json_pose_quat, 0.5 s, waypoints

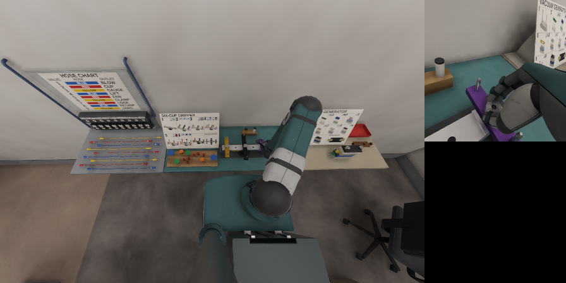R 476 -205 93, 34 20 -92, 54 -84 1, 16, tips 14 32 123, 23 61 125, 8 66 125. Head 0 62. Camera 5 173 1037, 47 0 -88, 0 -100 0
{"arm": {"position": [0.476, -0.205, 0.093], "rotation": [0.052, -0.940, -0.275, -0.194], "gripper": 0.016, "thumb": [0.014, 0.032, 0.123], "index": [0.023, 0.061, 0.125], "middle": [0.008, 0.066, 0.125]}, "head": [0.001, 1.083]}

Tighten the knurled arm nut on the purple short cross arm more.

{"arm": {"position": [0.475, -0.205, 0.093], "rotation": [0.055, -0.942, -0.266, -0.198], "gripper": 0.042, "thumb": [0.015, 0.018, 0.124], "index": [0.024, 0.076, 0.125], "middle": [0.008, 0.078, 0.125]}}
